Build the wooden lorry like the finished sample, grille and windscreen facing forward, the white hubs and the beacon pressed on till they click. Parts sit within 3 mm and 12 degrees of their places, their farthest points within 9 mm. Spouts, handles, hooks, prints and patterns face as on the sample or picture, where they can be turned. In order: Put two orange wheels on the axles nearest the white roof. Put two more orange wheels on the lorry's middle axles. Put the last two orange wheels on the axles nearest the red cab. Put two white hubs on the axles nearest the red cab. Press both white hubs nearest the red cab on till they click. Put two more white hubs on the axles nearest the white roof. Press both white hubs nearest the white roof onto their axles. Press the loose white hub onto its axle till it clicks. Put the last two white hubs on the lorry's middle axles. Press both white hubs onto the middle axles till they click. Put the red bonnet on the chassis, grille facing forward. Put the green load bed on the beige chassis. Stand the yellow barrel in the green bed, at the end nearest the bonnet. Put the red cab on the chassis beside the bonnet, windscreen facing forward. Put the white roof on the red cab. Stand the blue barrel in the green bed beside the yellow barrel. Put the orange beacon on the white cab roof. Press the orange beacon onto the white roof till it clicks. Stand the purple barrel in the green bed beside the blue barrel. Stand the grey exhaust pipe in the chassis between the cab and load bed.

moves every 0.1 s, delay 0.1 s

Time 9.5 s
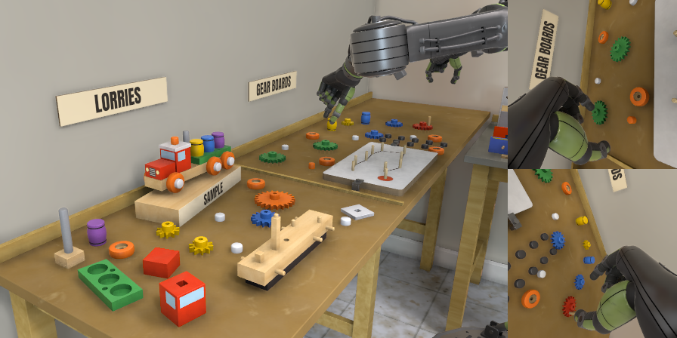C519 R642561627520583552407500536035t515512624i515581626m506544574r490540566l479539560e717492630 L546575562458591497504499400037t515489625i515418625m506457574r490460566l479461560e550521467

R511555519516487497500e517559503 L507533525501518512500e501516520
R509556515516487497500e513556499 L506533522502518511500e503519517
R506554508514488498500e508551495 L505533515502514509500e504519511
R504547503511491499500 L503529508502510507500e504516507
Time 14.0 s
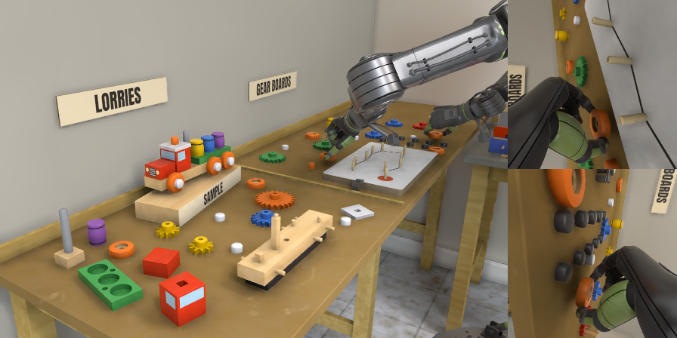C519 R649600638508563577401500511025t515519624i515574625m506544568r490540561l479539555e729524627 L549600574444581515476500403024t515481624i515426625m506457568r490460561l479461555e552533476

R517465519484500504500i501489498m500500497r500501497l500501498 L506471505500482484500m500500497r500499497l500499498
R502461508482499504500 L508471506501481482500
R481463491482498504500m500500497l500501498e503474501 L507470506503480482500m500500497l500499498e497491510
R467470479482498503500r500501498e483481508 L507471506504480483500m500499498r500499498
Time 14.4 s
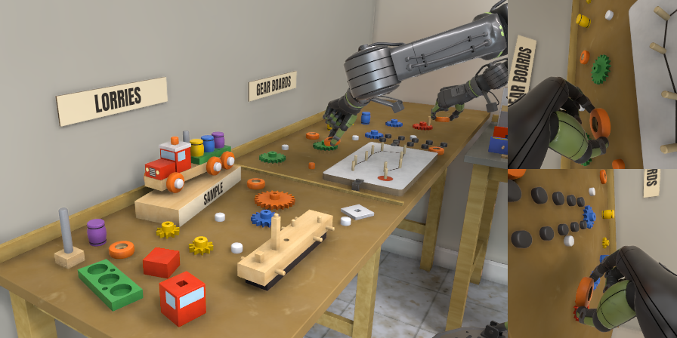C519 R653587643504580559401497510025t515519624i515574625m506544565r490541558l479540553e740511625 L552588577463593503504504400024t515481624i515426625m506457565r490459558l479460553e551529479

R461477473482499503500e473485511 L508472506506481483500
R461484471482499503500m500501499r499501499l500501499e469488511 L509473506507481483500e499498502
R461487470482499504500e468490509 L510473506508481484500m500499499r499498499l500499499
R462490470482499504500e467493508 L511472506510481485500e500501503
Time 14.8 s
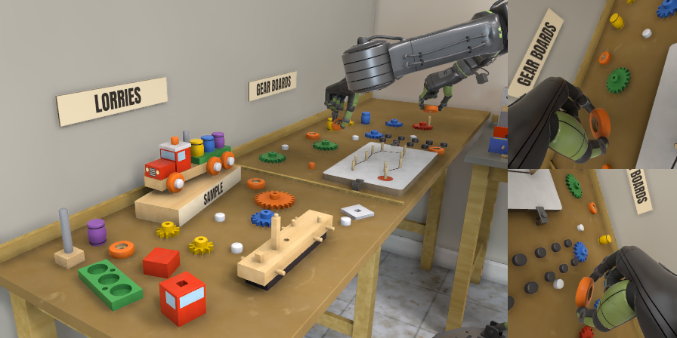C519 R635578631498593535401494509026t515519624i515574625m506544563r490542556l478541551e728505629 L557577580487599504534509407025t515481624i515426625m506456563r490459556l478459551e550528481

R463494470482498503500r500502500e466496506 L511473505511481486500
R472496477486499503500e476498504 L509480503508486490500
R487497489 L504490501504494495500
hold
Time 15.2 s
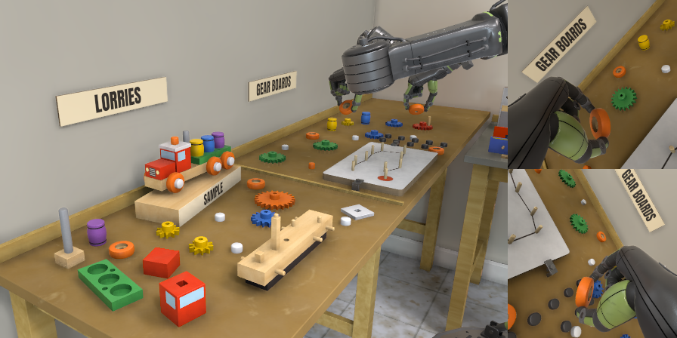C519 R621576619493599513401492509026t515519624i515574625m506545563r490543556l478541551e717504631 L561567582502599516557512419025t515481624i515426625m506455563r490457556l478458551e550528481

hold
hold
L501499500
hold
